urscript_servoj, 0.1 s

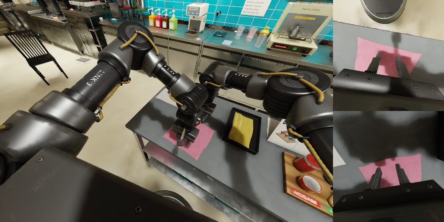R joints 94 -6 -112 60 -72 14 -4, 589 -11 58, 0 0 -100, -31 -95 0, 40. L joints 103 2 -118 114 -60 2 4, 410 43 55, -1 0 -100, 26 97 0, 42. Torso joints 781. Base. Head 20 49. Camera 124 27 594, 62 23 -75, 34 -94 0
servoj([1.6413, -0.1084, -1.9515, 1.0504, -1.2645, 0.2456, -0.0708]) # right
rq_move(163) # right
servoj([1.7932, 0.0330, -2.0566, 1.9821, -1.0448, 0.0284, 0.0669]) # left
rq_move(159) # left
set_torso([0.781])
set_base([0.000, 0.000, 0.0000])
set_head([0.3494, 0.8513])

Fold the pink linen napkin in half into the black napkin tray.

servoj([1.6401, -0.1077, -1.9500, 1.0543, -1.2642, 0.2434, -0.0671]) # right
servoj([1.7972, 0.0397, -2.0584, 1.9979, -1.0432, 0.0242, 0.0388]) # left
set_base([0.000, 0.000, -0.0001])
